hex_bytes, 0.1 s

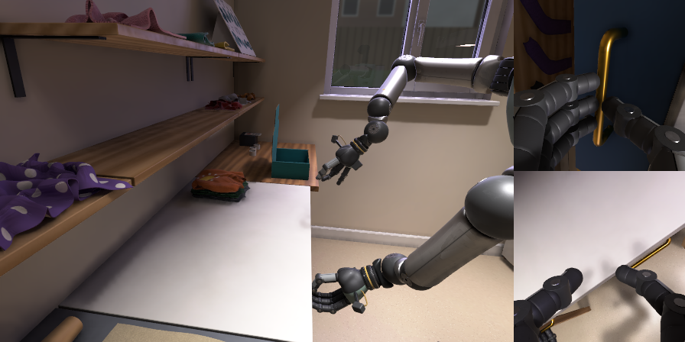R 246 362 1019, -66 74 12, 56 39 73, 30, tips 0 -25 145, 23 103 129, 0 23 147, -23 103 129. L 170 592 681, -85 51 15, -50 -86 9, 1, tips 0 11 144, 23 -9 145, 0 -8 146, -23 -8 146. Base. Camera 1268, 1 32 95, 100 -2 0

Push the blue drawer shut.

800800800800800800C39800800800800800800800800800800800800801809812800800800FFF800800800800800800800800800800800800800800800
